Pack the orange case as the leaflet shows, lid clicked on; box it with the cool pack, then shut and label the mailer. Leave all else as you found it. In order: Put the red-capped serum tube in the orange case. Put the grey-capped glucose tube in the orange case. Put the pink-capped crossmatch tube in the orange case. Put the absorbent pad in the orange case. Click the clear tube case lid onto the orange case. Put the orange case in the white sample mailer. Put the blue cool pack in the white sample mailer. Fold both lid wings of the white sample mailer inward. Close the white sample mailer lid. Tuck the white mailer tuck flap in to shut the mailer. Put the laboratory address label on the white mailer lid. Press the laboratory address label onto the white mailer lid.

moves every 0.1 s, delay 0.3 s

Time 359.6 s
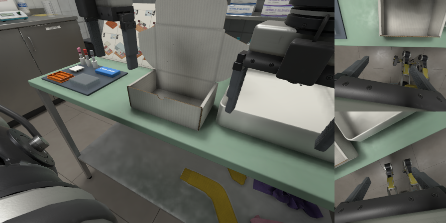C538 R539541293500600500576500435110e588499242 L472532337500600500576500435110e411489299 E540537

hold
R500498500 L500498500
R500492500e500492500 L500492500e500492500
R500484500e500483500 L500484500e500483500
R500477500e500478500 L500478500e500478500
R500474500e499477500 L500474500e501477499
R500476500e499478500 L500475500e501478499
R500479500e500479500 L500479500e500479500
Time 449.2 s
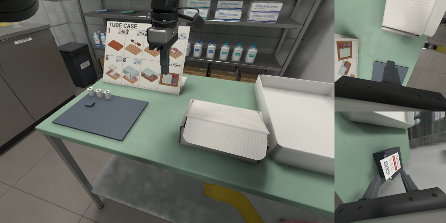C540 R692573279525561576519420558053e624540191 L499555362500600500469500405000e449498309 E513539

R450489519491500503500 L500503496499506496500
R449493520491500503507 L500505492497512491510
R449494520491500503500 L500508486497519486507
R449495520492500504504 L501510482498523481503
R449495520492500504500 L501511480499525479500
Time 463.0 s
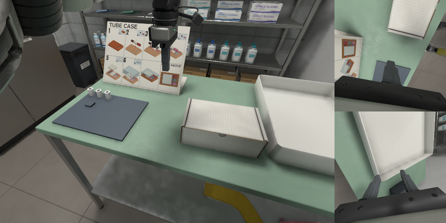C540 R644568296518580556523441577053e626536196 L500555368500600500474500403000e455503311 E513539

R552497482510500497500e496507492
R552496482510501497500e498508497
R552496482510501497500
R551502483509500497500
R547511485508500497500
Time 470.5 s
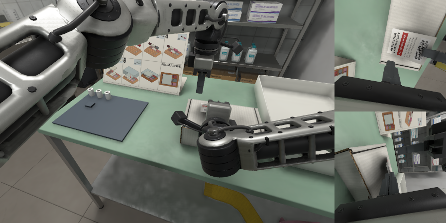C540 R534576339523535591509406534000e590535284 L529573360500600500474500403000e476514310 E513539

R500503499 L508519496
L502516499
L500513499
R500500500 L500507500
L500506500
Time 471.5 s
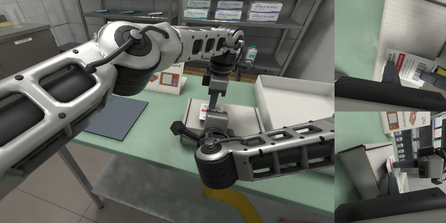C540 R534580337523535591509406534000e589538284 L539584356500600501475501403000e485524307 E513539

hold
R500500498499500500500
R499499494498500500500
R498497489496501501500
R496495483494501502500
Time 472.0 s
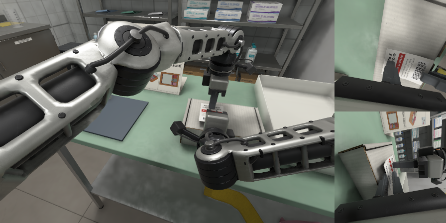C540 R534580337523535591509406534012e589538285 L539584356500600501475501403000e485524308 E513539

R505491482490500502500
R521487487486500503500
R534484492483500505514 L499502499
R541483494482500505500e545477464 L499496498
R543483495484500504532e543479460 L497493490
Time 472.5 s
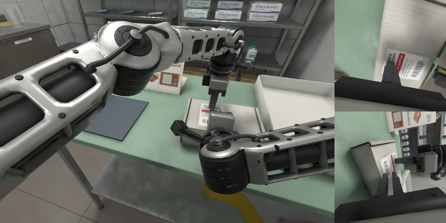C540 R535577329523546586511411545012e591536284 L539584356500600501475501403000e486524308 E513539

R542483496486500504500e537483459 L495494480
R542485496487500504519 L493499475
R545485496486500504500 L495507482
R545485495486500503507 L498511492
R535488496489500503500 L499509498
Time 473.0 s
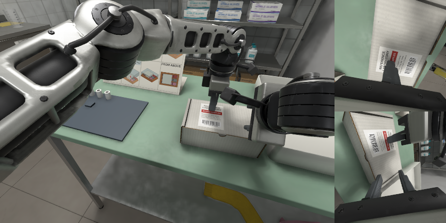C540 R556568326518571569518429568058e613526265 L537582350500600500474500403000e480518309 E513539

R522492498493500502500 L500504499
R510497500 L499498498
L498493493
L495492481
L493498473
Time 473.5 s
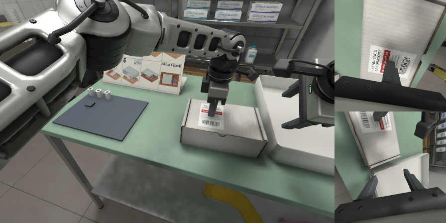C540 R574562324513583554521444580070e622523249 L536584346500600501475501403000e475515310 E513539

L494507480
L498512492
L500509498
L500505499
hold
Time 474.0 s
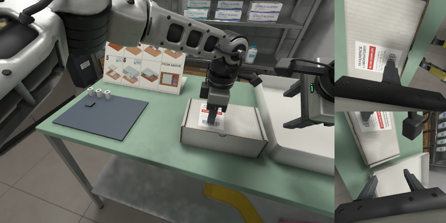C540 R574562324514583554521444580070e622523248 L534584337500600501475501403000e470509311 E513539

hold
L498483500499500500523
L493462501499500500540
L481452505500500500540
L470457508500500500537
L464460510
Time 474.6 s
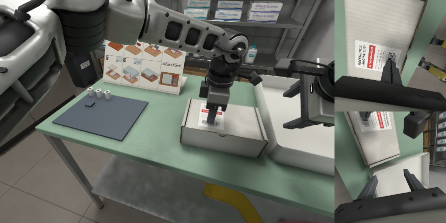C540 R574562324514583554521444580070e622523248 L533580337500600500475500403018e469508310 E513539

L466464509
L479478505
L492493502
hold
hold
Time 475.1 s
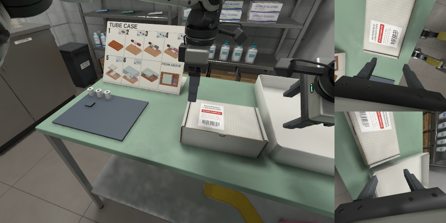C540 R574562324514583554521444580070e622523248 L518558342501600500475501403070e455497308 E513539

L500500500
hold
hold
hold
hold
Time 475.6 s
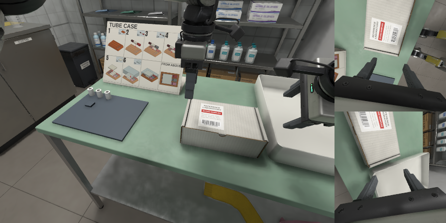C540 R574562324514583554521444580070e622523248 L517558342500600500475500403070e453496308 E513539

hold
hold
hold
hold
hold
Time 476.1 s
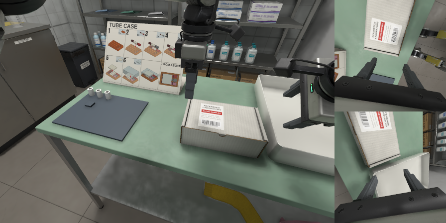C540 R574562324514583554521444580070e622523248 L517558342500600500475500403070e453496308 E513539

done
